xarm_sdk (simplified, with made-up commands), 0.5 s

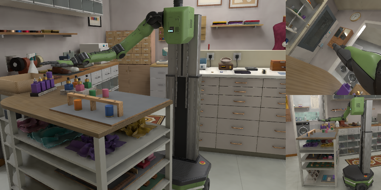R 611 -622 1029, 51 -33 -80, 67 -42 61, 29, tips 55 104 74, 27 143 97, 4 154 102, -18 144 98. Base. Camera 1732 551 1260, -87 -43 -24, -44 90 -2
arm.set_servo_cartesian([610.7, -621.8, 1029.2, 142.7, 0.6, 57.4])
arm.set_gripper_position(261)
arm.move_thumb(55.4, 103.9, 74.4)
arm.move_index(26.9, 143.2, 96.7)
arm.move_middle(4.1, 153.5, 101.8)
arm.move_ring(-17.8, 144.4, 97.9)
base.move(0.0, 0.0, 0.0)

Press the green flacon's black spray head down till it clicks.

arm.set_servo_cartesian([542.4, -600.4, 1004.7, 137.4, 4.8, 78.1])
arm.set_gripper_position(259)
arm.move_thumb(55.5, 103.9, 74.4)
arm.move_index(26.8, 142.9, 97.4)
arm.move_middle(3.9, 153.1, 102.2)
arm.move_ring(-17.9, 144.5, 97.8)
